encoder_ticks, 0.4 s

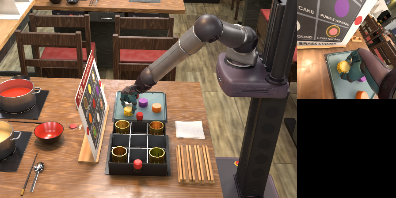R joints -52 65 -42 104 4 10 75, 547 68 41, 0 0 -100, 71 -71 0, 26, tips 15 18 125, 15 74 126, 7 44 71, -9 41 64, -21 39 58. Torso joints 699. Base. Camera 473 1589 1060, -1 -84 -54, -100 -1 3
1459,2784,1575,3226,2088,2166,2903,26,15,18,125,15,74,126,7,44,71,-9,41,64,-21,39,58,699,0,0,2048

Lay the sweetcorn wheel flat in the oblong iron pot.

1399,2685,1531,3225,2060,2279,2903,11,15,22,124,15,71,125,7,44,70,-10,41,62,-21,39,57,699,0,0,2048
